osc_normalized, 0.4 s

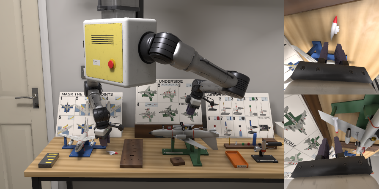R 495 -36 205, 1 37 -93, -67 -68 -28, 18. L 55 197 70, 22 11 -97, -87 -43 -24, 21. Base. Camera -791 -967 643, 68 70 -21, 72 -69 0

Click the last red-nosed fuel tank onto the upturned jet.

[0.000, 0.000, 0.000, 0.000, 0.000, 0.000, 0.61, 0.054, 0.025, -0.225, -0.013, 0.020, -0.032, 0.48, 0.000, 0.000, 0.000]
